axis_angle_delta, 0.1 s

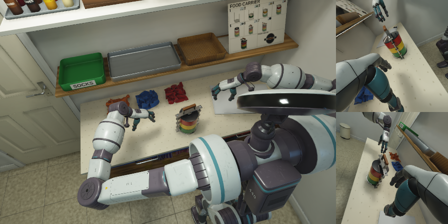R 516 -143 1070, -1 0 -100, 48 88 0, 71, tips 21 14 153, 33 103 155, 9 107 154. L 542 387 951, 0 1 -100, -25 97 1, 119, tips 21 14 152, 30 -130 154, 6 -130 154. Base. Camera -160 389 2036, 56 -14 -81, -27 -96 -2

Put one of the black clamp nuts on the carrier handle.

right position: -0.4 -4.3 -1.2; rotation: -0.05 -0.01 -1.00 6.0; gripper: 5.4; thumb: 0.0 0.9 0.0; index: 0.0 -1.1 0.0; middle: 0.0 -1.2 0.0
left position: 0.0 0.0 0.0; rotation: 0.83 0.56 -0.09 0.1; index: 0.0 0.0 0.0; middle: 0.0 0.0 0.0
